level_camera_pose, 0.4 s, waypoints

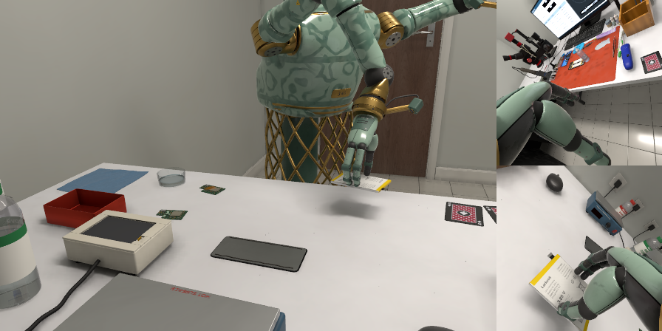R 206 279 703, 0 100 -1, -63 -1 -78, 48, tips 12 10 104, 18 69 105, 4 71 106. L 614 93 889, 0 100 0, -40 0 92, 81, tips 13 10 103, 18 -89 104, 3 -89 105. Camera 350, -2 33 94, 100 5 0
R551570426500600499437499422048t500500500i500500500m500500500 L653523472500600500460500592081t500500500i500500500m500500500

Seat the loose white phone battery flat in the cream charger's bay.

R530562419498600498443497418033t501517497i500491499m500493499
